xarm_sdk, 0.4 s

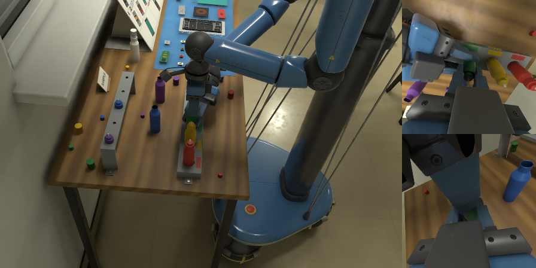R 363 149 63, 32 81 -49, 93 -37 0, 32. L 360 150 113, 0 1 -100, -1 100 1, 24. Base. Camera 367 957 891, -3 -67 -74, -100 -4 8
right.set_servo_cartesian([363.1, 149.1, 62.6, -179.6, -60.3, 68.1])
right.set_gripper_position(290)
left.set_servo_cartesian([360.5, 150.0, 112.8, 179.4, 0.0, -179.3])
left.set_gripper_position(219)
base.move(0.0, 0.0, 0.0)

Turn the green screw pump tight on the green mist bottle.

right.set_servo_cartesian([362.6, 152.3, 62.4, -180.4, -60.3, 70.3])
right.set_gripper_position(453)
left.set_servo_cartesian([361.7, 148.1, 109.6, 180.0, 0.0, -180.6])
left.set_gripper_position(328)
